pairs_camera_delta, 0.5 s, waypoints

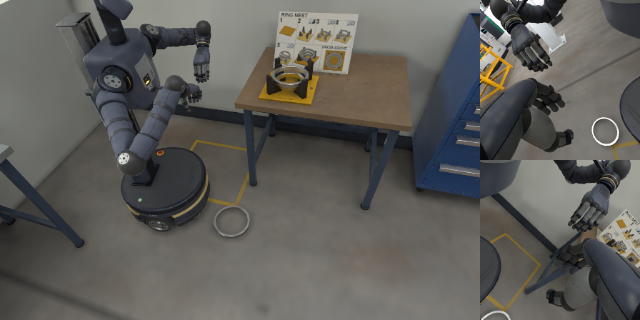R -216 -239 1279, 10 58 81, 12 -81 57, 39, tips 15 20 125, 21 74 126, 4 74 125, -13 75 121, -27 76 109. L -188 -396 1425, 6 78 62, 14 -62 77, 39, tips 15 -19 124, 21 -74 126, 4 -74 126, -12 -74 121, -28 -76 110. Base. Camera 1624, -8 -69 -72

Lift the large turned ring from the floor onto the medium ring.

R: position x=+9 y=+81 z=+85 rotation rx=+0.0 ry=-0.1 rz=+0.0 grip=+1 thumb thumb_x=-1 thumb_y=-1 thumb_z=-1 index index_x=+0 index_y=+0 index_z=+0 middle middle_x=+0 middle_y=+0 middle_z=+0 ring ring_x=+0 ring_y=+0 ring_z=+0 little little_x=+0 little_y=+0 little_z=+0 | L: position x=+9 y=+82 z=+86 rotation rx=+0.0 ry=-0.1 rz=+0.2 grip=-1 thumb thumb_x=+0 thumb_y=+0 thumb_z=+0 index index_x=+0 index_y=+0 index_z=+0 middle middle_x=+0 middle_y=+1 middle_z=+0 ring ring_x=+0 ring_y=+0 ring_z=+0 little little_x=+0 little_y=+0 little_z=+0 | base forward=+0 left=+0 turn_left=+0.0
